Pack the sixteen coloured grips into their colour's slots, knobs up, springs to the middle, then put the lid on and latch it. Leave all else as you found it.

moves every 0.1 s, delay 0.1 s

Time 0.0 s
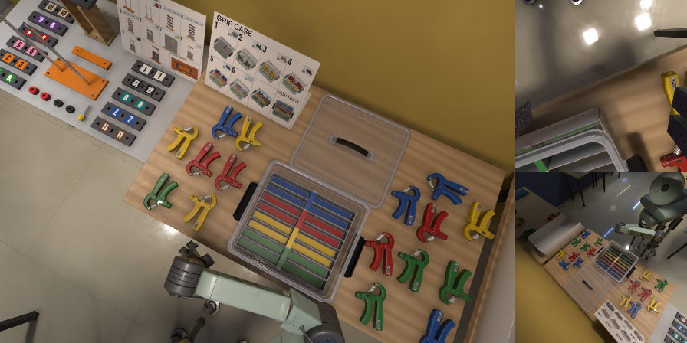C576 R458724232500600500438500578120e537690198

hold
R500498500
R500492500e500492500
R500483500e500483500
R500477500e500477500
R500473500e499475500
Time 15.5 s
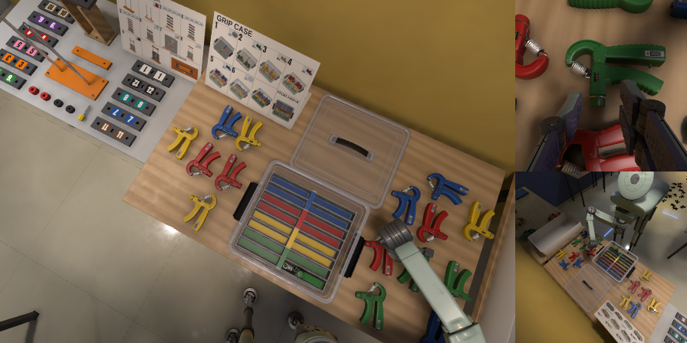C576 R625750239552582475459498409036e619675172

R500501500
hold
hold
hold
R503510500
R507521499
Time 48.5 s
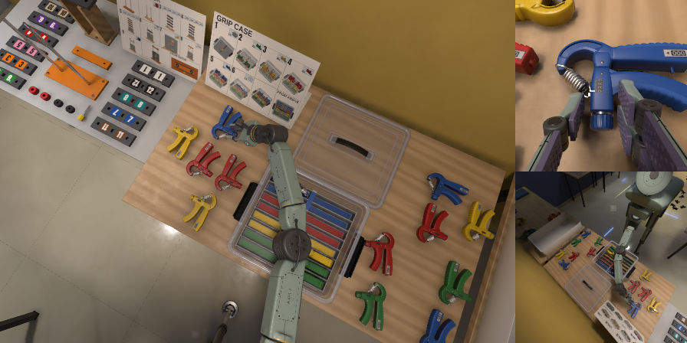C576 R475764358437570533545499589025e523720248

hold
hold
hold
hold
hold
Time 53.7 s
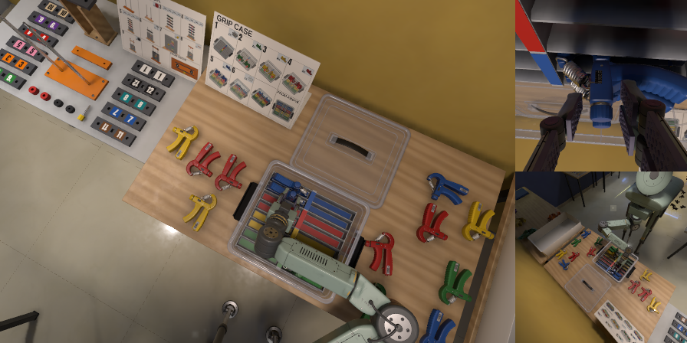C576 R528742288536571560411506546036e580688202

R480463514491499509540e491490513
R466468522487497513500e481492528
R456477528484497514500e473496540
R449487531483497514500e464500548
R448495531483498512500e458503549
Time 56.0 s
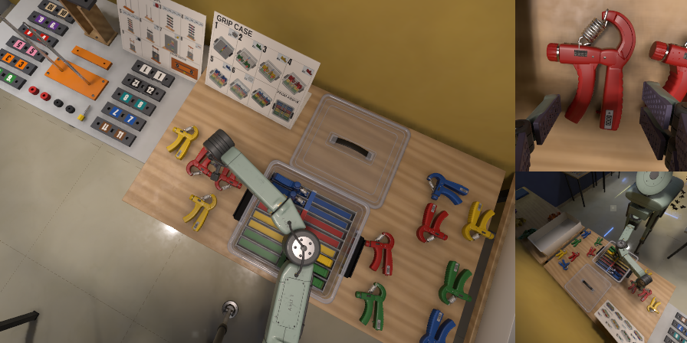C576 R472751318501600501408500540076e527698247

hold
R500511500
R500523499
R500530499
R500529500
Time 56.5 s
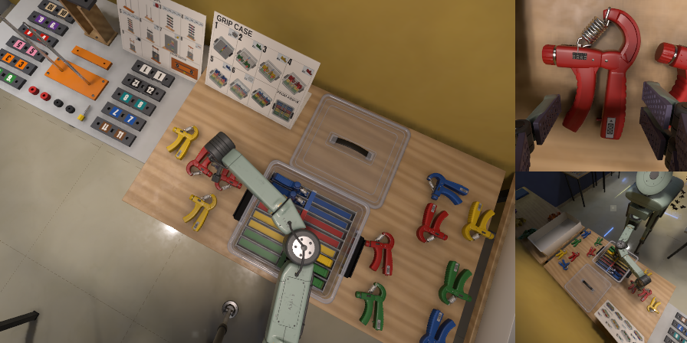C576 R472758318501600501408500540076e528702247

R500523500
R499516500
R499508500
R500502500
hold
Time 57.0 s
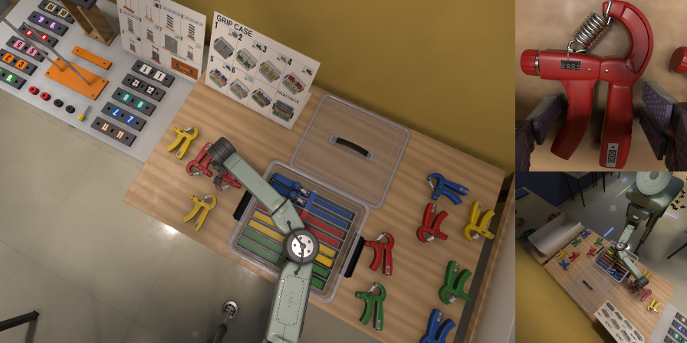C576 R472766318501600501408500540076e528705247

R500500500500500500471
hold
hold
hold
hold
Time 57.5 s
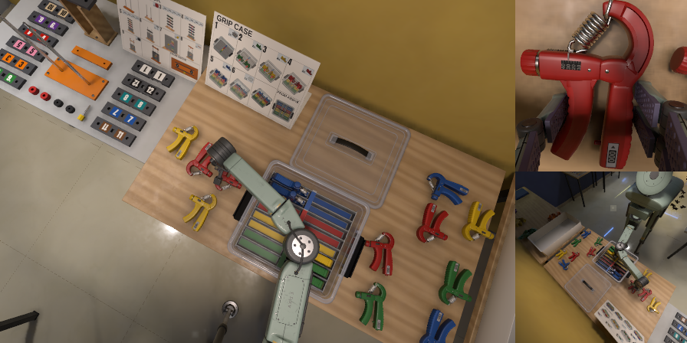C576 R472766318501600501408500540060e528705247

hold
hold
hold
hold
hold
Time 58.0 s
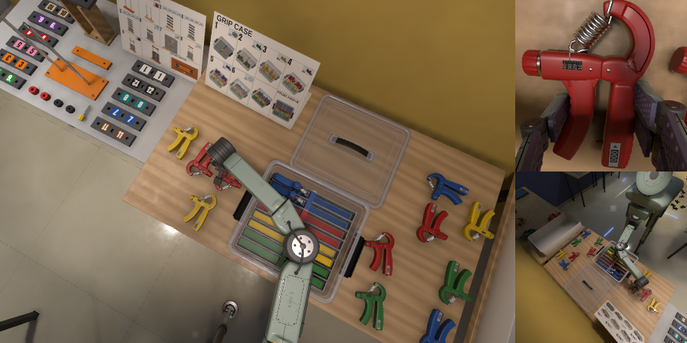C576 R472766318501600501408500540059e528705247

R500488500
R497476500500499501500
R482469495501492502500
R464470489503485503500
R450478485504481502500
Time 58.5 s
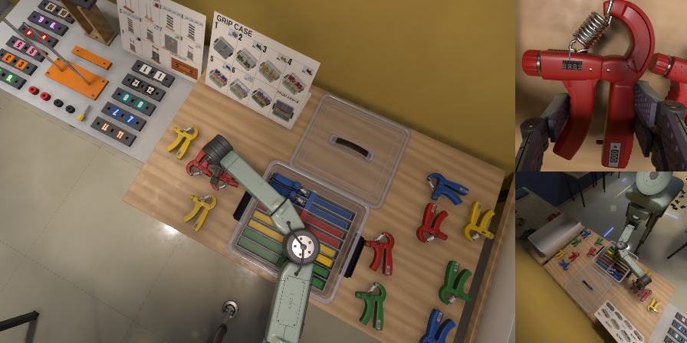C576 R464755316498600503404497529059e526700248

R445486483503481501500
R441492482501480501500
R441496482500480500500
R442500481500480499500
R443504480499481498500
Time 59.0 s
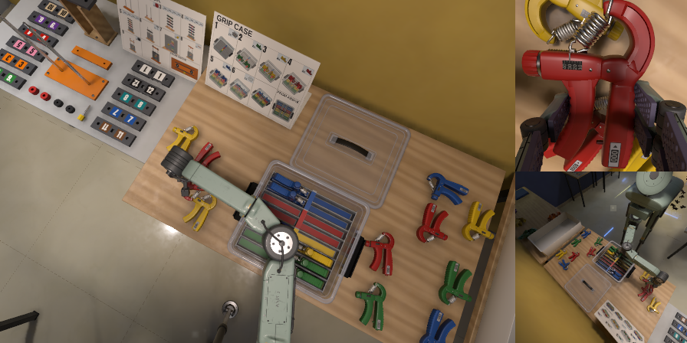C576 R433751306496600504400497492059e508698251

R447508482498483497500
R450512483498483497500
R459515486499486498500
R466517487499489500500
R478519492500494500500
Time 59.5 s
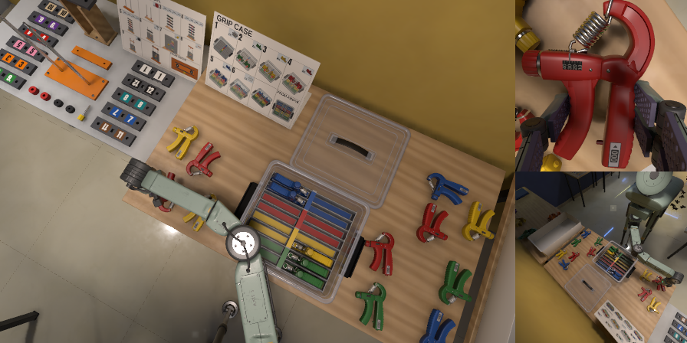C576 R409758298500600501406500466059e486701250

R486520495
R494517498
R499513499
R501506500
R500501500500500500517
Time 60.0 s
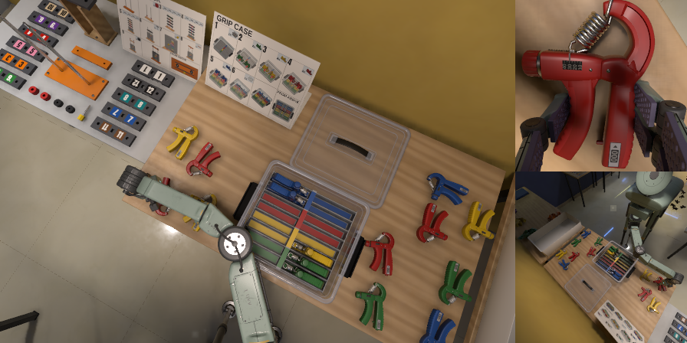C576 R406766297500600501407500464059e483705249

hold
hold
hold
hold
hold
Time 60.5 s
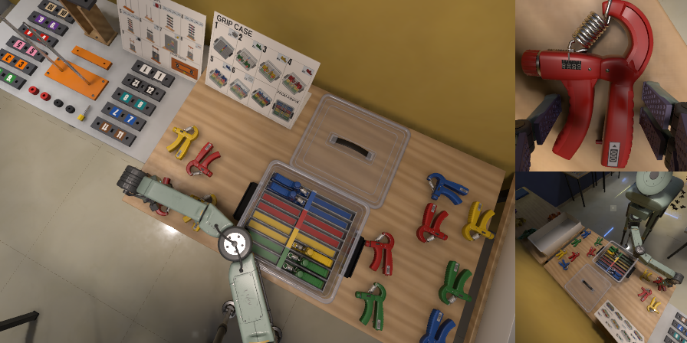C576 R406766297500600501407500464076e483705249

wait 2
R500487500
R502473499
R511461489e519484502
R522456478500500500460e534481504
R530455470e543479503
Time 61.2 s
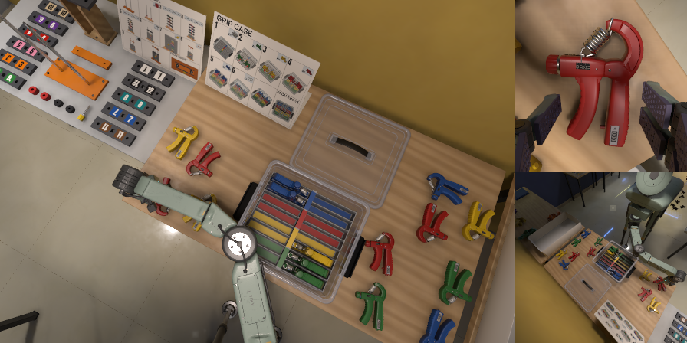C576 R410751292500600501407500464076e490698250

R534455466499501500500e546478500
R537458464496500499500
R538461465492501497500e534474494
R538464466485505495500e525466491
R535469471479511493500e515470491
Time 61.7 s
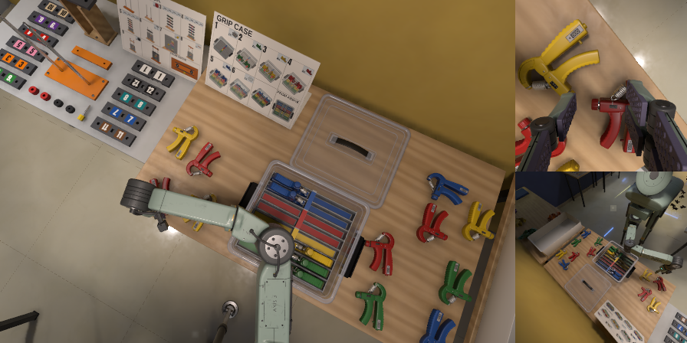C576 R427731275501600495406500465044e508688249

R526478480479520492500e507484494
R517488489483527491500
R512495496486531490500
R509498500489533489500
R506502503491533489500
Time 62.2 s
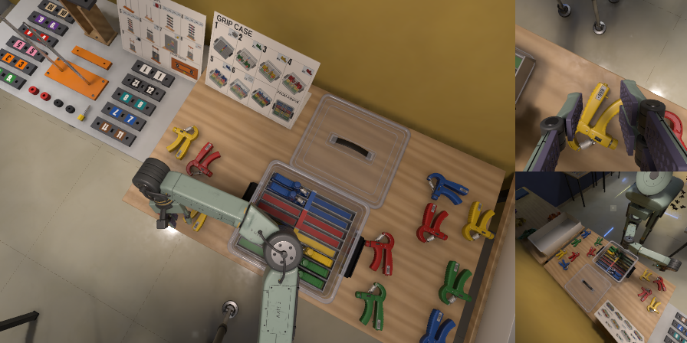C576 R438723268505593463401508507036e513680247

R503504505492533489500
R501508508492533489500
R499510511493533490500
R497513514493533492500e501504501
R495516517493534494500
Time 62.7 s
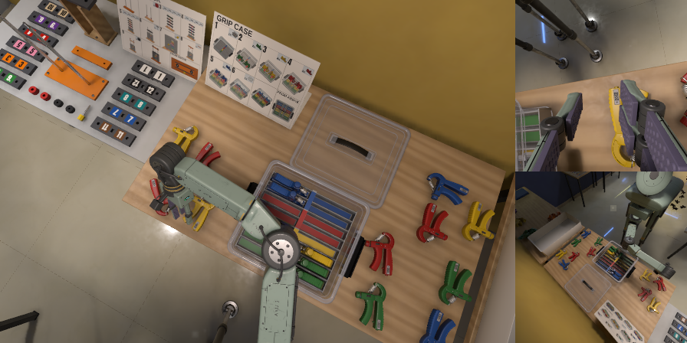C576 R439727273493585448431533564036e513682247

R491521523494533499500
R488528528496531507500
R484533532500524518500
R482534532506516528500e537547498
R483531527511511532500
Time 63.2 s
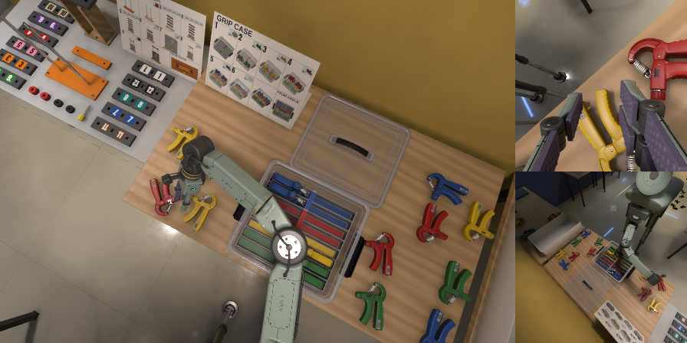C576 R432742288453576456461527588036e522697248

R485527522513510531500
R489518514511509524500
R492510506508506517500
R496504501505503509500
R498501500502501504500
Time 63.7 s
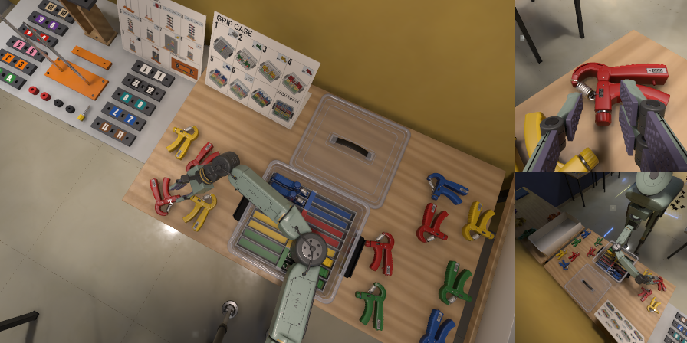C576 R427751294423558474468500595036e535715244

hold
hold
hold
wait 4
R495510498
R490520496
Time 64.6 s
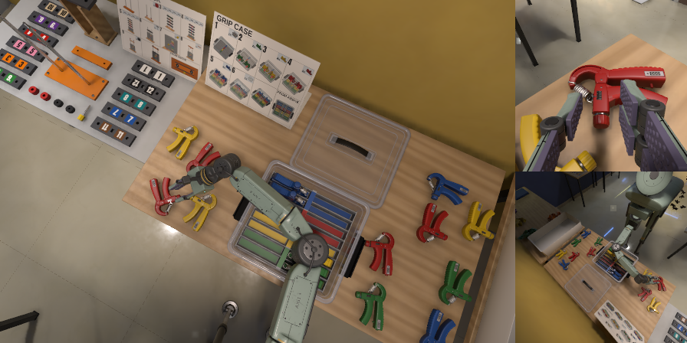C576 R427751294422557475469499595036e536717244

R487526496
R487525497
R490521497
R493514498
R497507499
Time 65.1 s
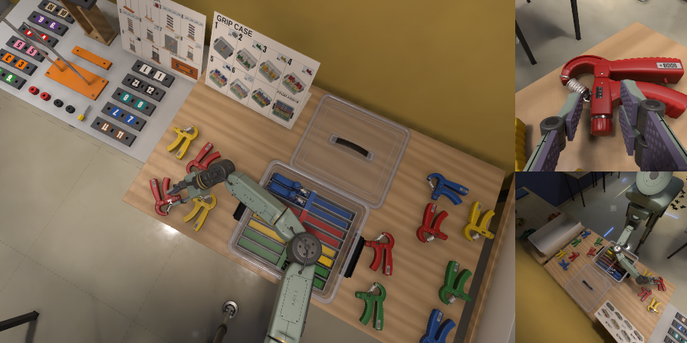C576 R421763292422557474468499595036e532723244

hold
hold
R500499500500500500477
hold
R500500500
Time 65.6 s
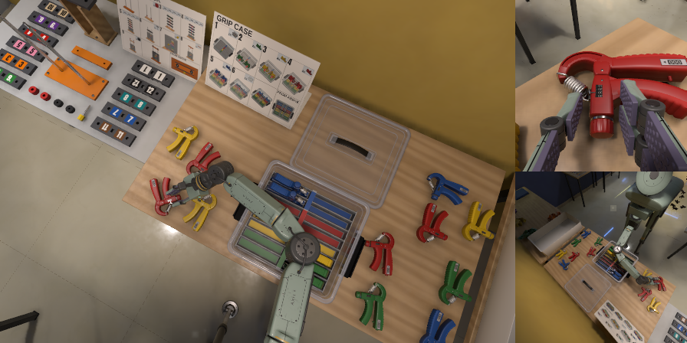C576 R420764292422557474468499595032e532724244

hold
hold
hold
hold
hold
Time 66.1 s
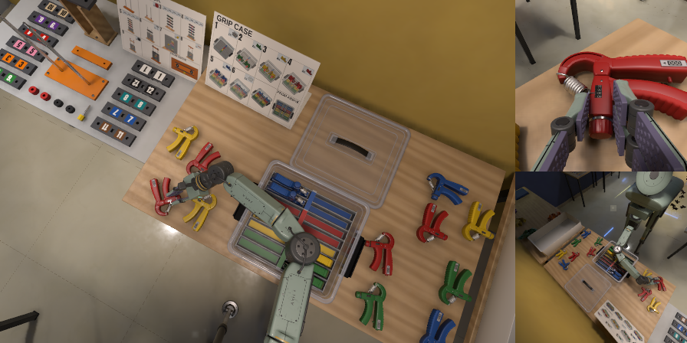C576 R420764292422557474468499595022e532724244

hold
hold
R501488500
R502474500501500498500
R511458500504498495500
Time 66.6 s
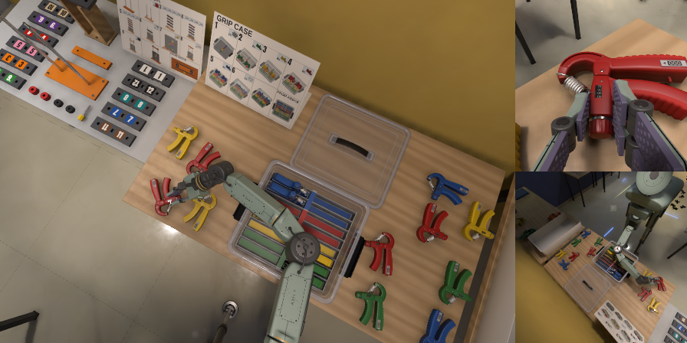C576 R420761292422557475469499595022e533721245

R523450499508496492500
R535448499511495490500
R542451498512494489500e523449489
R548456498512493488500
R551460497513493487500
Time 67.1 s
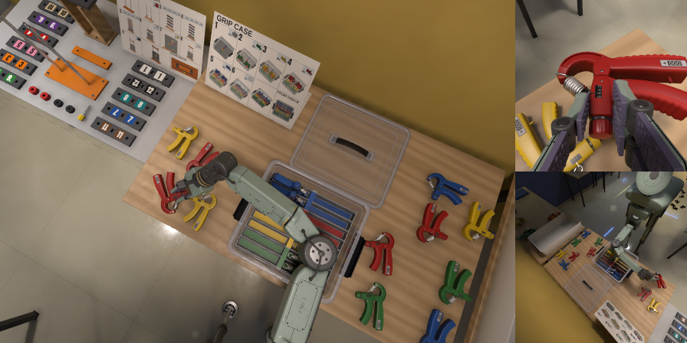C576 R436736291436574481460489591022e543696241

R552464497514493486500
R554467496514492485500
R556470495514491484500
R559473494515491483500
R560478493516491482500e523479473
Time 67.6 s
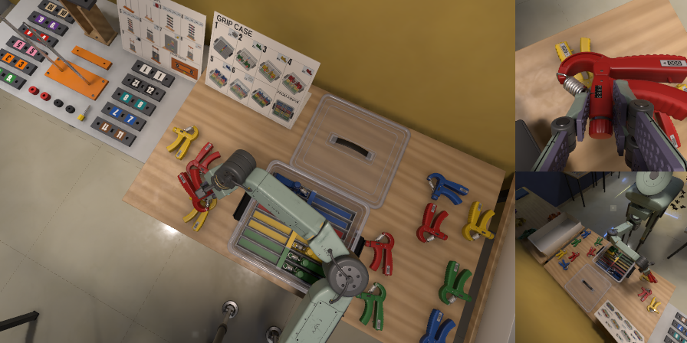C576 R465718289461592496444479580022e554676228

R560483492516490480500e524493476
R561487491516490478500e525496474
R561491490516490478500
R562497488517490475500e526490463
R561502488517490474500e526501466
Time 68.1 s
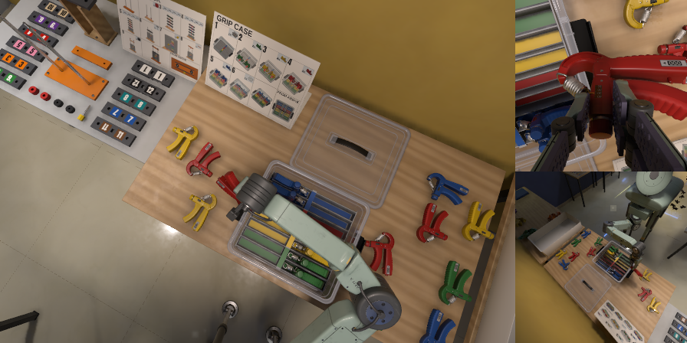C576 R497711284496598522424483563022e568671212

R557509488517490472500e524502465
R551514489515491474500
R534517492510493481500
R519517495505495488500
R508512498502497494500
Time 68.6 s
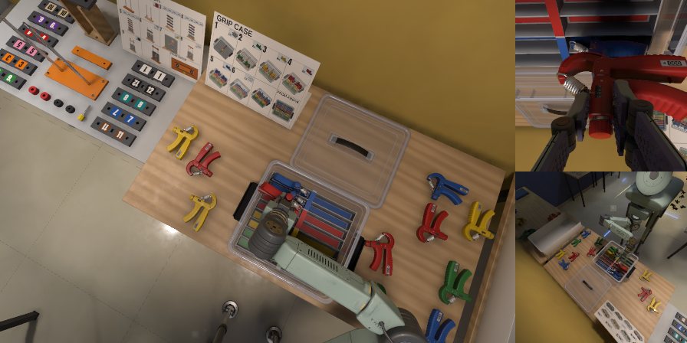C576 R522717279530583547412504548022e577672197

hold
hold
hold
R500512500
R500526500
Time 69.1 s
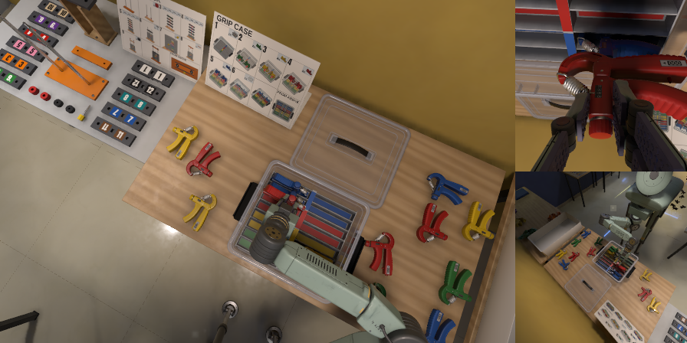C576 R523721279531582548412506546022e578672197

R500539501
R500545500
R499543500e504521508
R499537499e504521507
R500529499
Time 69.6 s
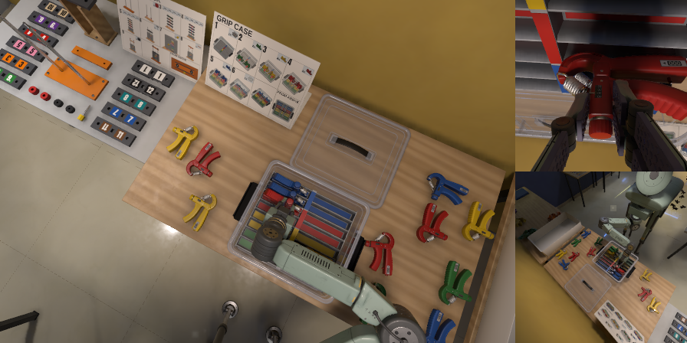C576 R523743279531582549412506546022e579682201

R500519499
R500510500
R500504500500500500514
hold
R500499500
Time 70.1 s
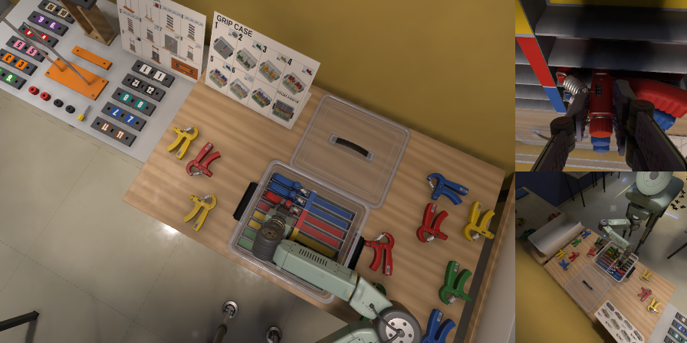C576 R523748279531582549412506546028e579684202

R500499500
hold
hold
R500488500
R500475500500501501500
R501462501501507503500
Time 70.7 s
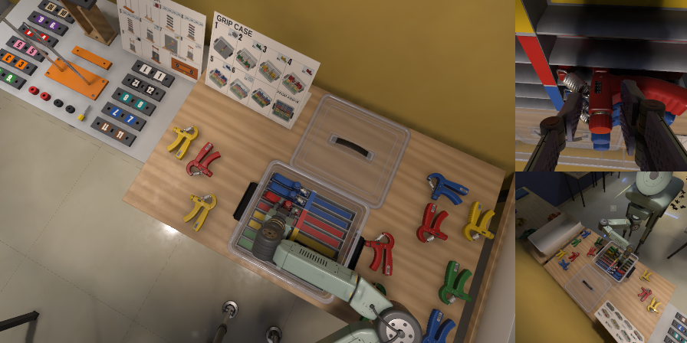C576 R523745279531582549412506546036e579682201

R503456503502513505500
R503462505503515506500
R503474505502513505500
R502488503501508503500
hold
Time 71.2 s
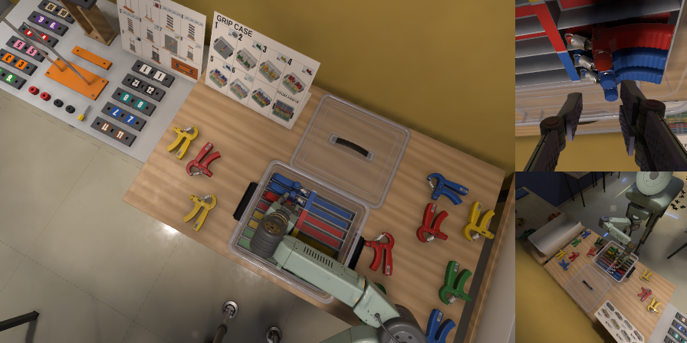C576 R524727281534583544423497564036e577675201

hold
hold
B501501500
B503505500
B507512500
B510518500
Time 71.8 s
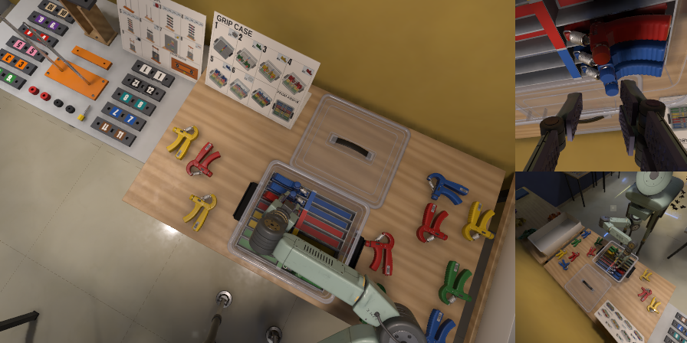C576 R524727282534583544424497565036e576675203

B513524500
B516529500
B518533500
B520536500
B522539500
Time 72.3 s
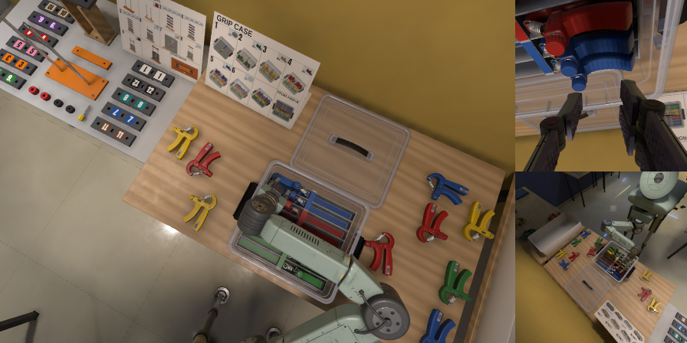C576 R515727296534583544424497565036e566675218

B523542500
B523543500
B523543500
B522540500
B521538500
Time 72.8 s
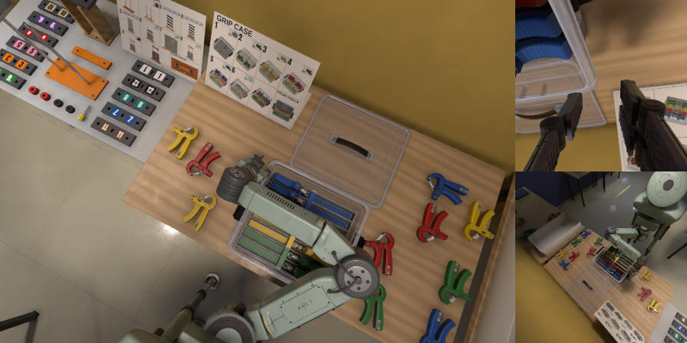C576 R500727317534583544424497565036e552675239

B520536500
B518533500
B516529500
B513523500
B510517500
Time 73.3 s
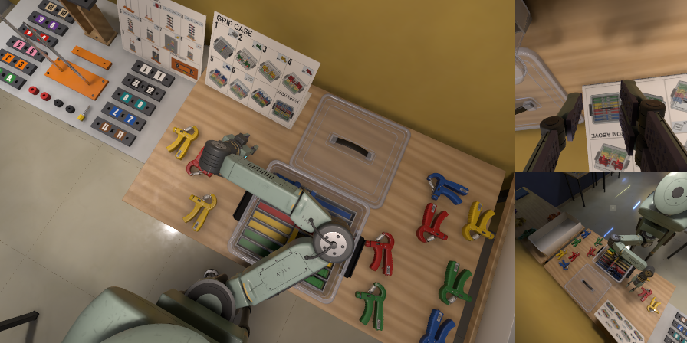C576 R489727334534583544424497565036e541675255

B506511500
B503505500
hold
hold
hold
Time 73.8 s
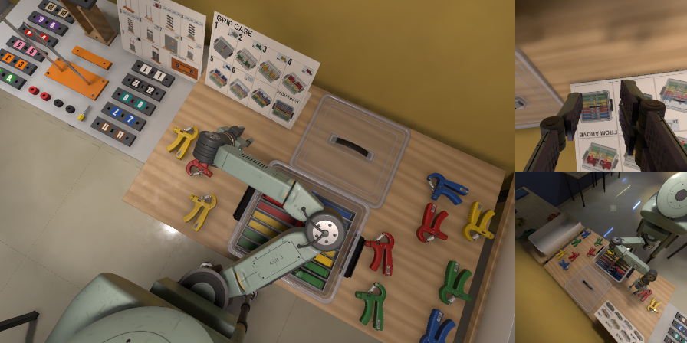C576 R487727338534583544424497565036e540675258

hold
R499499501500506502500
R497498503501513505500
R491499506502521508500
R486501508503528510500
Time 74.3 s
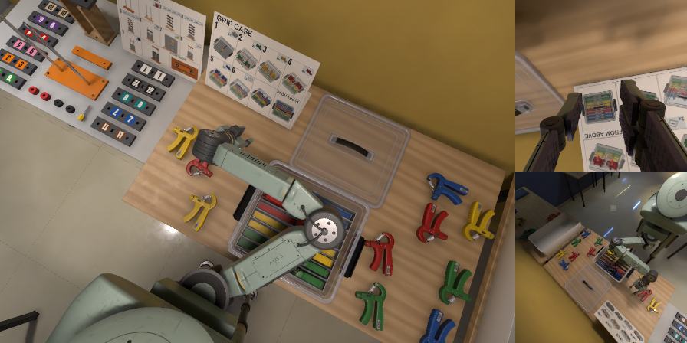C576 R486726339535584541433492574036e537675263

R482502511504532510500
R479503512505533509500
R476504512506534508500
R475505513507534508500e473506532
R475505513507534507500
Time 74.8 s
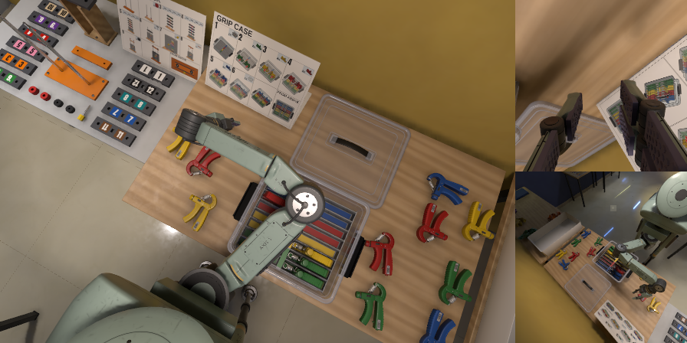C576 R475728345540588525489478597036e523675280

R475506513508534506500
R473506513508534505500
R473506512509534505500e468499522
R474506512509534504500e466492518
R474506512510534503500
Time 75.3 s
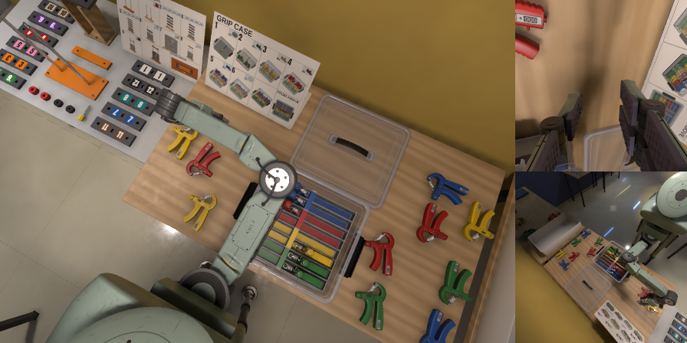C576 R462731351542590511550467580036e506676292

R473506511510534502500
R474507510510534502500
R475507510510533501500
R475507509510534500500e467502512
R474507509511534500500e466497509
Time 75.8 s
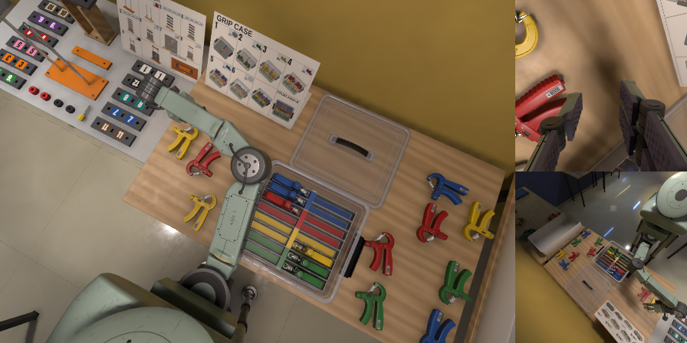C576 R448735357543590499587459529036e489678301

R475507509511534499500e467500508
R476507508511533499500e470506508
R477507507511533498500e472509507
R477507506512534497500
R477507506512533497500
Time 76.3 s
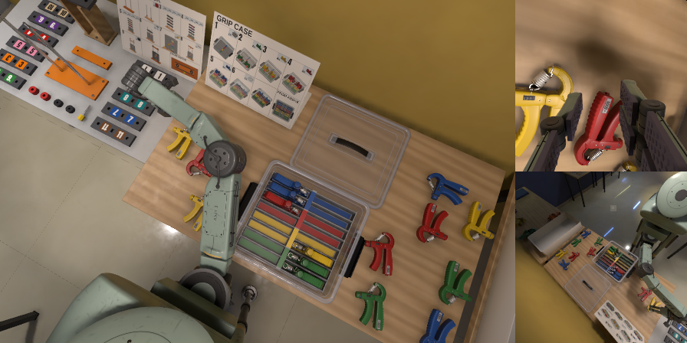C576 R435738361542590490583458464036e472681305

R478508505511533497500
R479507504511533497500e472503501
R480507504512533496500e471502501
R480506504512533495500e471506500
R480508502512533495500
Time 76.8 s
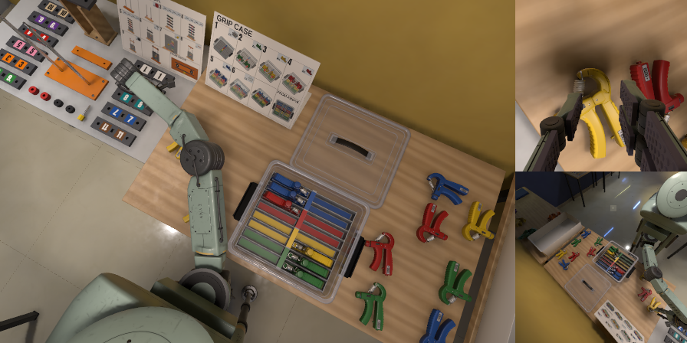C576 R423742364539590483541466415036e456685306

R482508502512532495500
R483508502512533495500
R483509501512533494500
R485510501512532494500
R488509501512529494500
